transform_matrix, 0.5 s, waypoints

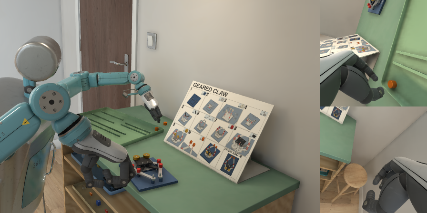R 490 -392 208, 0 0 -100, 99 15 0, 8, tips 18 30 107, 18 63 108, 6 43 74. L 557 460 60, 35 20 -91, -50 87 0, 8, tips 15 -30 123, 16 -62 124, 6 -44 73. Base. Camera 600 -966 574, -2 95 -30, 100 4 5
right matrix: -0.148 0.989 0.004 0.490 0.989 0.148 0.000 -0.392 -0.001 0.004 -1.000 0.208; gripper: 0.008; thumb: 0.018 0.030 0.107; index: 0.018 0.063 0.108; middle: 0.006 0.043 0.074
left matrix: -0.794 -0.496 0.351 0.557 -0.454 0.868 0.201 0.460 -0.405 0.001 -0.914 0.060; gripper: 0.008; thumb: 0.015 -0.030 0.123; index: 0.016 -0.062 0.124; middle: 0.006 -0.044 0.073
base: 0.000 0.000 0.000

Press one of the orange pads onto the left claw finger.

right matrix: -0.148 0.989 0.004 0.490 0.989 0.148 0.000 -0.393 -0.001 0.004 -1.000 0.208; middle: 0.006 0.043 0.073
left matrix: -0.795 -0.498 0.347 0.557 -0.457 0.867 0.198 0.460 -0.400 -0.002 -0.917 0.026; gripper: 0.016; thumb: 0.015 -0.025 0.124; index: 0.015 -0.069 0.125; middle: 0.006 -0.043 0.074
